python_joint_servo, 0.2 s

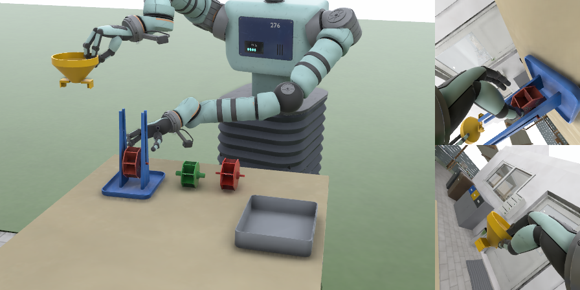R joints 116 28 -118 51 -142 71 -102, 767 -169 1140, 49 -27 -83, 71 -42 56, 0, tips 12 32 104, 18 41 105, 4 43 105. L joints 61 -3 -65 58 -18 -54 21, 603 -149 885, 92 27 -27, -28 96 0, 52, tips 13 -7 105, 18 -71 105, 3 -72 106. Torso joints 249. Base. Camera 1793 647 1366, -86 -41 -31, -44 90 3
right.servo_j([2.024, 0.493, -2.061, 0.895, -2.476, 1.236, -1.774])
right.gripper.move(0.000)
right.move_thumb(0.012, 0.032, 0.104)
right.move_index(0.018, 0.041, 0.105)
right.move_middle(0.004, 0.043, 0.105)
left.servo_j([1.058, -0.049, -1.126, 1.018, -0.308, -0.935, 0.365])
left.gripper.move(0.052)
left.move_thumb(0.013, -0.007, 0.105)
left.move_index(0.018, -0.071, 0.105)
left.move_middle(0.003, -0.072, 0.106)
torso.move(0.249)
base.move(0.000, 0.000, 0.000)

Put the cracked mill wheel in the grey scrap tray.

right.servo_j([2.024, 0.493, -2.061, 0.894, -2.476, 1.236, -1.773])
right.move_thumb(0.022, 0.079, 0.062)
right.move_index(0.014, 0.008, 0.080)
right.move_middle(0.004, 0.028, 0.095)
left.servo_j([1.091, -0.047, -1.153, 0.969, -0.303, -0.908, 0.403])
